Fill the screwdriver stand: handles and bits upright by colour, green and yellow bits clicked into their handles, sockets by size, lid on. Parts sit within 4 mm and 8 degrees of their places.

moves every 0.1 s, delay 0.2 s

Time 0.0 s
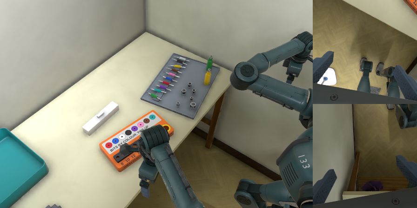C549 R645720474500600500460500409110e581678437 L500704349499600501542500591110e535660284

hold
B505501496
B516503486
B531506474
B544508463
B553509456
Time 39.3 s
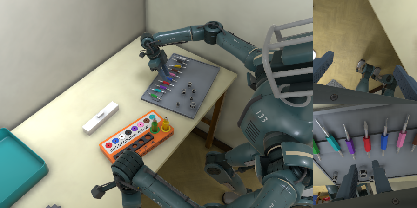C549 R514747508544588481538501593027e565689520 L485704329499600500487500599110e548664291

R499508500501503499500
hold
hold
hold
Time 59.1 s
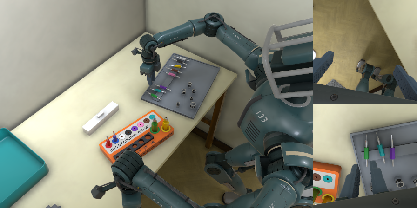C549 R497736489508600496541500591020e563677518 L485704329499600500487500599110e548664291

R521527518492502483500
R515527511493501484500
R508521504495500488500
R503513501497500492500
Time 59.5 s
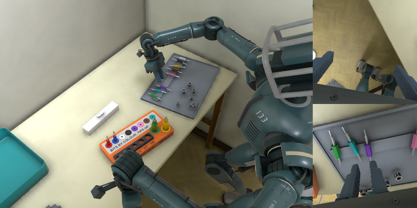C549 R508746501533593484543501590020e564684519 L485704329499600500487500599110e548664291

R501506500498501496500
hold
hold
hold
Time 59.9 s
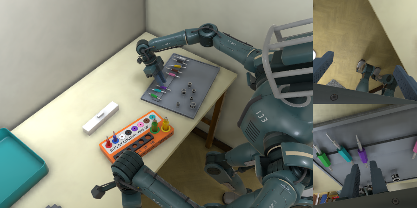C549 R510753502545586478544500590020e559689515 L485704329499600500487500599110e548664291

hold
R500506500
R500513499e498502498
R500516499500501500500
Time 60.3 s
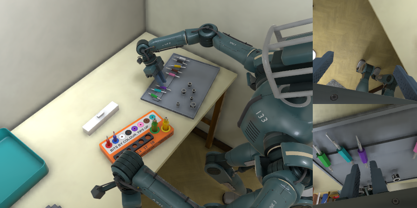C549 R510753502545587478544500590020e559689515 L485704329499600500487500599110e548664291

R500513500
R501508500
R500503500
hold
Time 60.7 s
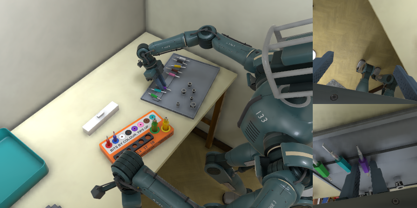C549 R510759502545586477545500589020e558691515 L485704329499600500487500599110e548664291

R500500500500500500481
hold
hold
hold
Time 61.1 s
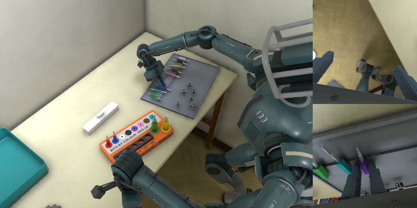C549 R510759502545587477545500589014e558691514 L485704329499600500487500599110e548664291

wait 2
R500496500
R499492500
R495487496501500501500
R490483492502501503500
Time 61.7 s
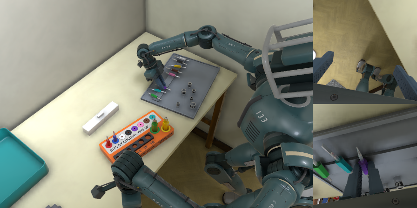C549 R510758502545587477545500589013e558691515 L485704329499600500487500599110e548664291

R483484485505503508500
R477487480507505512500
R475490477508506515500
R475491475509506516500
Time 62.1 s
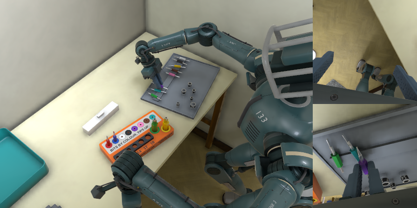C549 R505752497537591481548499588013e558687514 L485704329499600500487500599110e548664291

R477492474509506515500
R478492474509506515500
R479493474510506515500
R480493473511506515500
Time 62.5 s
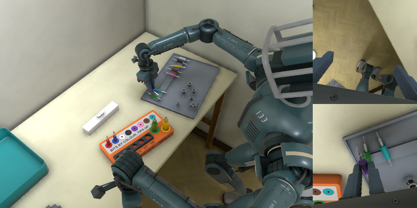C549 R494748486513599491556500583013e558682514 L485704329499600500487500599110e548664291

R482493472511505514500
R483493472511505514500e488485483
R484494472511506514500
R485493471511506514500
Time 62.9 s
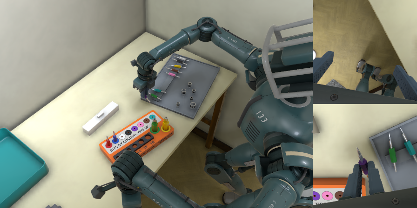C549 R486745474491599508563500578013e555677509 L485704329499600500487500599110e548664291

R487493471512506513500
R489494470512506513500
R491494470513506513500
R492494470513506512500
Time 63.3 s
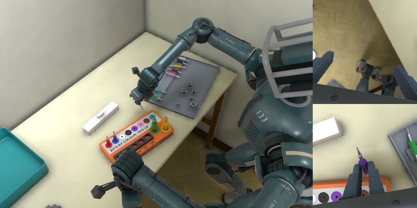C549 R480742461473593526569500572013e548671499 L485704329499600500487500599110e548664291

R494494469513506512500
R496495470514506512500
R498497470514506511500e488501448
R499499470514506511500
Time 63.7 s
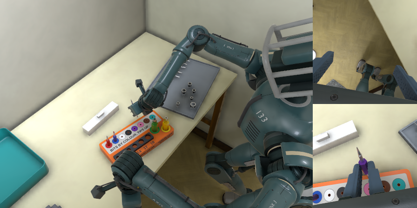C549 R477739448460579547576500565013e541669482 L485704329499600500487500599110e548664291

R501503474514506511500
R502507482514506510500
R501508491511504507500
R500507498507503505500
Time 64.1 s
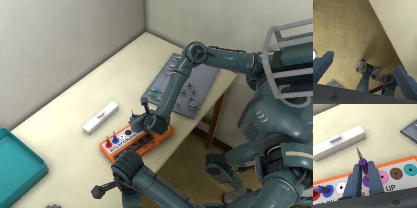C549 R477740436453559566582500558013e537672460 L485704329499600500487500599110e548664291

R500505501
hold
hold
hold
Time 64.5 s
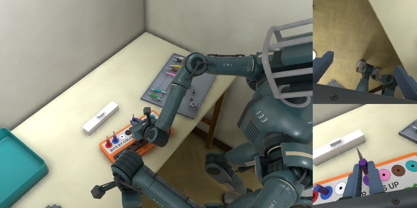C549 R477742435453550572584500555013e536677451 L485704329499600500487500599110e548664291

R500502500
R500504500
R500506500500500501500
R500506500
R500505500
R500505500e499507503
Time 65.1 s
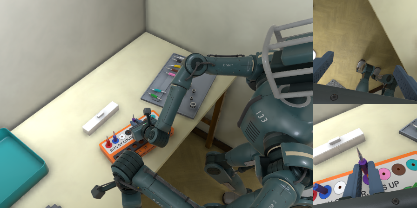C549 R477744435452550572584501555013e536678451 L485704329499600500487500599110e548664291

R500505500e498510503
R500506500e499509503
R500505500e499508502
R500505500e500504501
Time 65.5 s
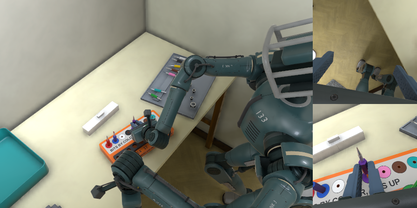C549 R477746435452550572584501555013e536681451 L485704329499600500487500599110e548664291

R500505500
R500506500
R500506500
R500505500
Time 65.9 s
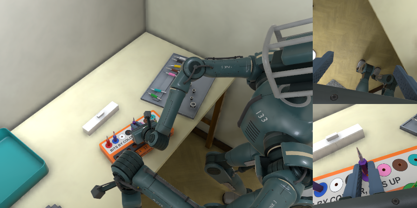C549 R477748435452550572584501555013e536683451 L485704329499600500487500599110e548664291

R500505500
R500505500500500500513
hold
hold
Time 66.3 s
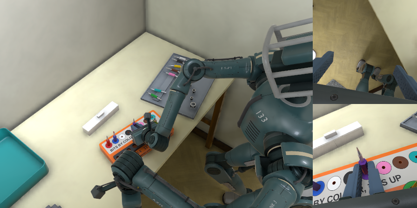C549 R477751435452550572584501555013e536685451 L485704329499600500487500599110e548664291

hold
hold
hold
R503497495
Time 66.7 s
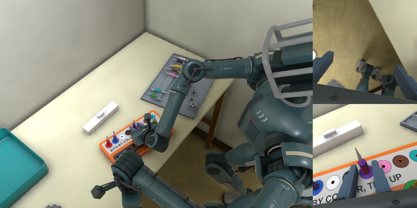C549 R477751435452550572584501555026e536685451 L485704329499600500487500599110e548664291

R506493491
R511484486499499499500
R515475487498499498500
R515468503494498496500
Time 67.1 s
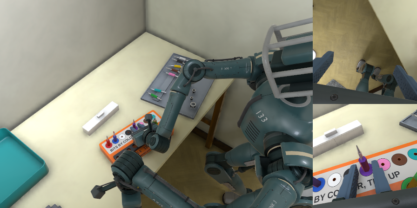C549 R478750433452550572584501555026e536685450 L485704329499600500487500599110e548664291

R513464521490496493503
R510465535487495490500
R509470541486494489500
R509476544485494489500
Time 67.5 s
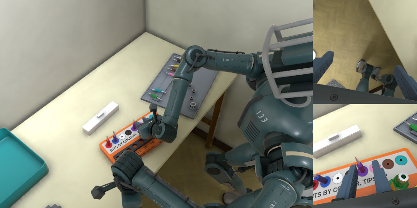C549 R484737434453559566581501558028e537672460 L485704329499600500487500599110e548664291

R510480546486494488500
R511484548486494488500
R512487548487494488500
R514491549487495487500e537503549
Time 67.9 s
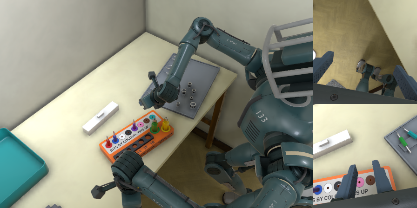C549 R489726452459579546576500565029e546663490 L485704329499600500487500599110e548664291

R515495550487494486500e537506543
R517499550488494486500
R518502550488494487500
R519506549489494486500
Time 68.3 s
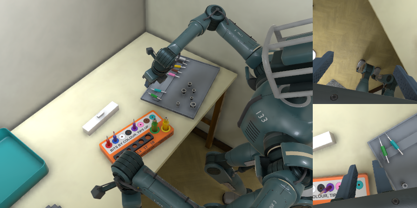C549 R494722474473593526569500572029e562664513 L485704329499600500487500599110e548664291

R521509548489494486500
R522513547489494485500
R523517546489493485500
R524522543490493485500
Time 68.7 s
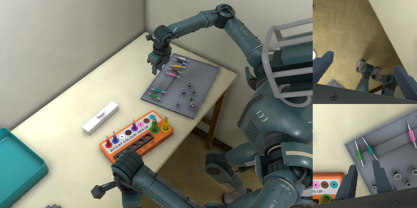C549 R503724495491599506563500578029e575671525 L485704329499600500487500599110e548664291

R525526541491494485500
R524531537491494485500
R523535533491493484500
R520537524491493484500
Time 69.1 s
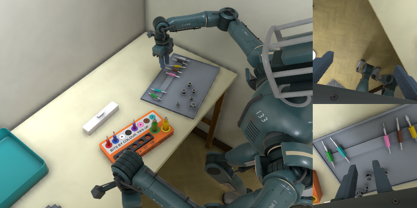C549 R513733514514599491555500584029e580678529 L485704329499600500487500599110e548664291

R515535515492494485500
R508526507494495488500
R503516502497497492500
R501507500499498496500
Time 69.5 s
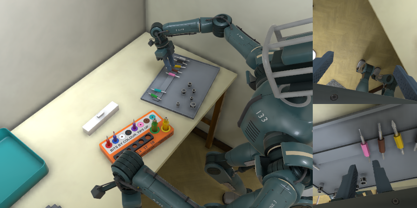C549 R522748525538590480547500588029e574685526 L485704329499600500487500599110e548664291

hold
hold
R500507500500501501500e499499499 Le500501500
R500513500
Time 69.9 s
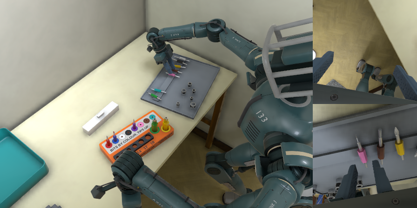C549 R522752526546586478544500590029e569688523 L485704329499600500487500599110e548664291

R499515500500501500500
R500513500
R500508500
R500503500
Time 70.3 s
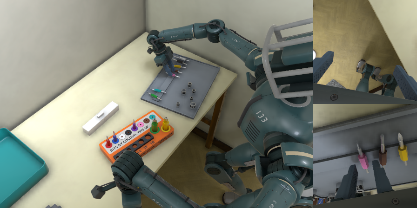C549 R522757526545586478545500590029e568689523 L485704329499600500487500599110e548664291

hold
R500500500500500500472
hold
R500500500
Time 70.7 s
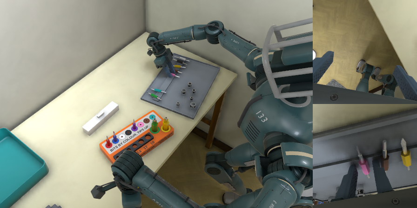C549 R522759526545586477545500589029e568690523 L485704329499600500487500599110e548664291

hold
hold
hold
hold
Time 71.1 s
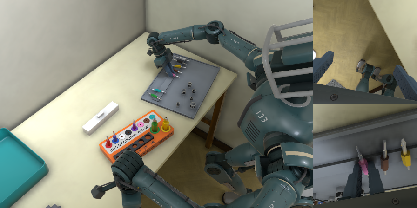C549 R522759526545586477545500589013e568690523 L485704329499600500487500599110e548664291

hold
R500497500
R500493499
R498487496501499501500
R496483491502498503500
R492484484503495507500
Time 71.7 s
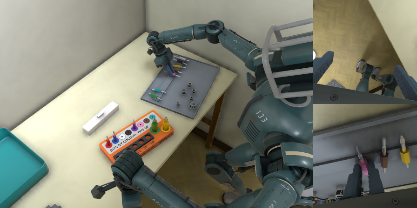C549 R522757525545587478545500589013e568689523 L485704329499600500487500599110e548664291

R488487478504491511500
R487490474505489513500
R487492473504489514500
R486493473504489514500
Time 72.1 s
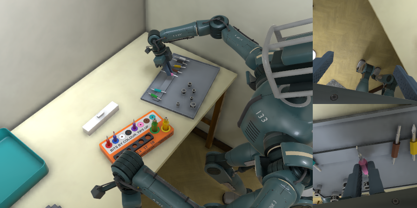C549 R518751518535593487535500594013e572685525 L485704329499600500487500599110e548664291

R485493473504489515500
R485493472503489515500
R486494472502489515500
R486495471501488515500
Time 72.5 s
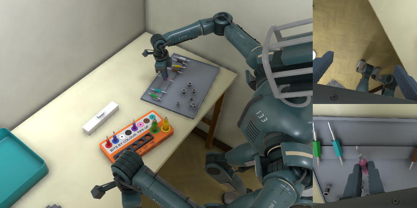C549 R512748506516599497519499598013e575681527 L485704329499600500487500599110e548664291

R485494471500488515500e503495501
R485494471500489515500
R485494470500489516500
R485494469499488516500
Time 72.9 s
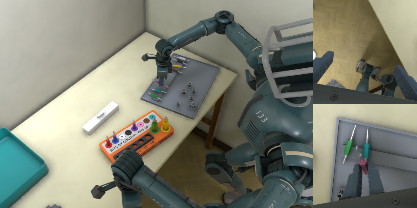C549 R506745493493600500502500600013e576680527 L485704329499600500487500599110e548664291

R486495469498488515500
R486495469497489515500
R486494469497489515500
R486494469496489515500e498501499
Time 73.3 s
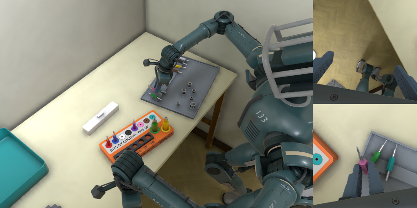C549 R500743480470595495484500599013e576680527 L485704329499600500487500599110e548664291

R486495468496488515500e496502498
R486495468495488515500e496504498
R487495468494489515500
R487496468494489514500
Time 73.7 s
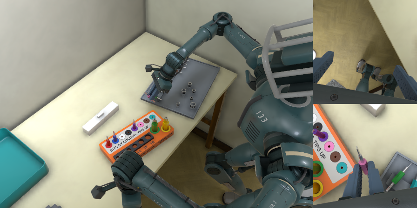C549 R493740466451586483467500594013e575681526 L485704329499600500487500599110e548664291

R487496467493488514500
R488498467492488514500
R489499468492489513500
R490503473492489513500
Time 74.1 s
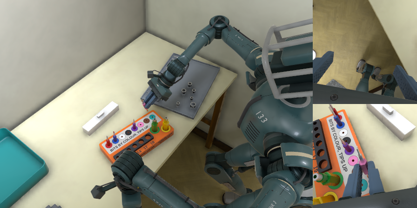C549 R488739451439571466451500587013e572685525 L485704329499600500487500599110e548665291

R493507480491489512500
R497509489493492509500
R499507496495495506500
R500503499497497503500
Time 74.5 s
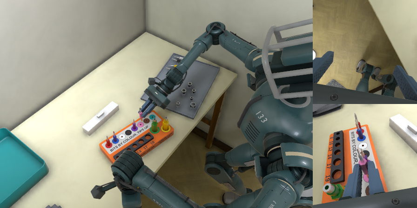C549 R484741441435554447437500578013e569692524 L485704329499600500487500599110e548665291

hold
hold
hold
R499502500
R498504500
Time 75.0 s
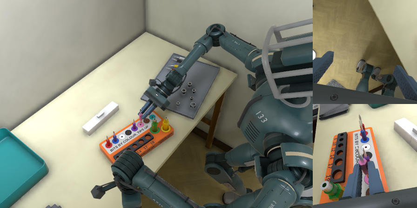C549 R484742440434550443435500576013e570695524 L485704329499600500487500599110e548665291

R498505500501500499500
R499504500
R500504500e499500499
R500505500e499501499
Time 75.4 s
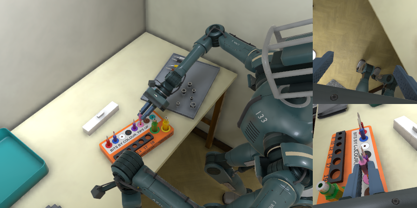C549 R483744440435551444435500576013e570695523 L485704329499600500487500599110e548665291

R500505500e499502499
R500505500e500503500
R500505500e501505500
R500505500e501505500
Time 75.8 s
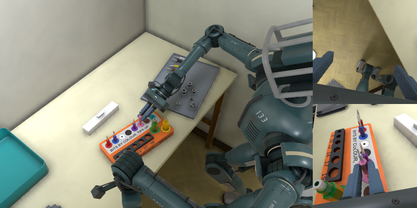C549 R483746440435551444435500576013e569695523 L485704329499600500487500599110e548664291

R500505500e500502500
R500505500
R500505500
R500505500
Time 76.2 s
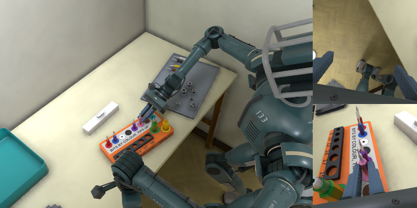C549 R483748440435551444435500576013e569697523 L485704329499600500487500599110e548664291

R500505500
R500505500
R500505500
R500504500
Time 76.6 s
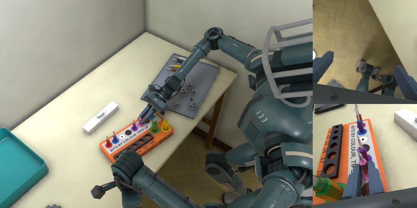C549 R483750440435551444435500576013e569699523 L485704329499600500487500599110e548664291

R500503500500500500513
hold
hold
hold
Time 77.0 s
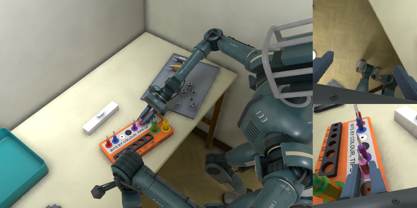C549 R483752440435551444435500576021e569700522 L485704329499600500487500599110e548664291

hold
hold
R502498502
R505496505
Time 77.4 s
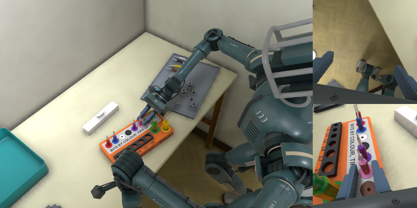C549 R483752440435551444435500576026e569700522 L485704329499600500487500599110e548664291

R510493509
R514491512
R515491519502502498500
R514493525504505495497
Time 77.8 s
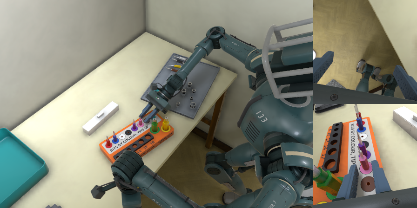C549 R486749443435551444435500576026e572698524 L485704329499600500487500599110e548664291

R514496529506508492500e516482509
R513499531508510489500e514481508
R512499532508511488500e511484506
R512500532508511487500
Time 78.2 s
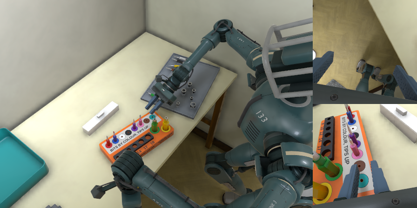C549 R493747454435560454442500581023e580692529 L485704329499600500487500599110e548664291

R512500533508511487500
R512500532507511486500
R512500532506511486500
R512500532506511486500
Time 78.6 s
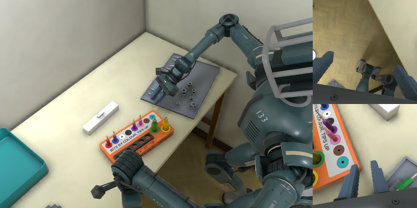C549 R498747469442577472456500590023e585687532 L485704329499600500487500599110e548664291

R512500532505511486500
R512500532504511486500
R513501532504511485500e502492500
R513500532504511485500
